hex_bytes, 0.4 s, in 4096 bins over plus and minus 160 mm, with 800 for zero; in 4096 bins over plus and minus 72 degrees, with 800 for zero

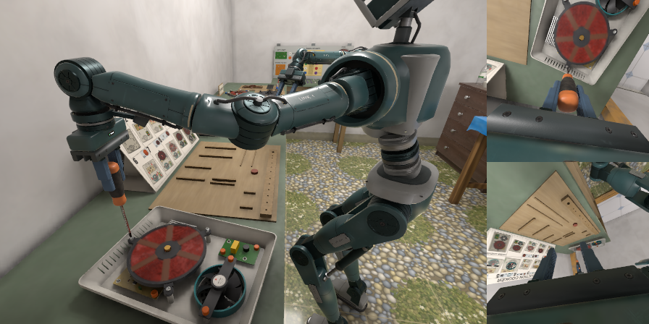R 175 253 1090, -41 70 -59, 83 1 -56, 46. L -277 276 441, 0 100 0, -11 0 -99, 29. Base. Camera 1275, 0 47 88, 100 1 0

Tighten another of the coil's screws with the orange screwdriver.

80080080080080080093D8027EC7FC8047FE285DB4800800800
